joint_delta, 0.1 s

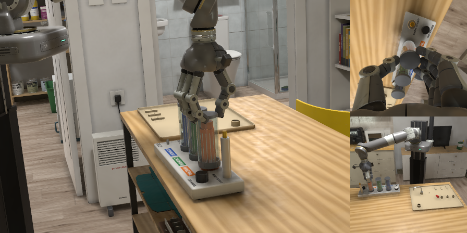R joints -16 79 -72 76 47 90 56, 680 -236 179, -1 -2 -100, -75 -66 2, 51, tips 0 -35 175, 30 26 176, 0 39 179, -30 25 176. Torso joints 893. Base. Camera 951 -1618 534, -24 94 -25, 97 23 -7

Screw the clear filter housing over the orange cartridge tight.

R498510488498507513573502t500498500i500502500m500501500r500502500 B500500500
